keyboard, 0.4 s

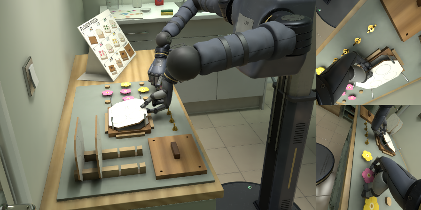R -1 620 1365, 0 100 0, -29 0 -96, 34, tips 15 13 110, 15 81 110, 6 44 74, -10 40 66, -21 39 59. L -65 574 1099, -92 38 -12, -38 -92 -5, 0, tips 15 -39 124, 24 -54 126, 6 -54 126, -10 -43 56, -22 -42 51. Base. Camera 635, -1 46 89, 100 3 0

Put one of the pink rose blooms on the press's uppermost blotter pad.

R> x11 thumb 1 6 -2 index 1 -7 -1 L> z5 thumb 1 14 4 index 2 -10 3 middle 1 -11 5
